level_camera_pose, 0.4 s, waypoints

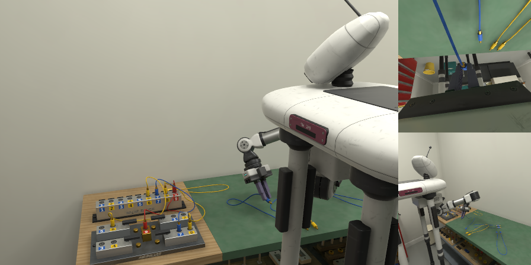R 256 644 1229, 31 79 -52, 86 0 51, 13. Base. Camera 774, -1 29 96, 100 2 0
R564661557531579448586500551013 B500500500

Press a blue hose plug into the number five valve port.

R532655571511596473592500539000
